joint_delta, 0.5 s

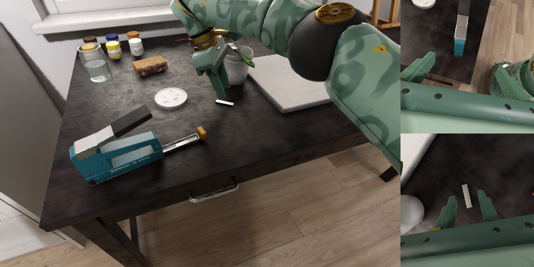R joints 124 10 -109 38 -135 141 99, 693 -234 805, -26 -33 -91, -77 63 0, 38. L joints 80 65 -31 119 -90 93 -61, 513 200 906, 11 -76 -64, -99 -11 -4, 110. Torso joints 81. Camera 277 -26 1107, 66 -22 -72, -32 -95 0

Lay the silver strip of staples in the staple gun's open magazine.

R455535534551493442567500 L500499500500500500500500
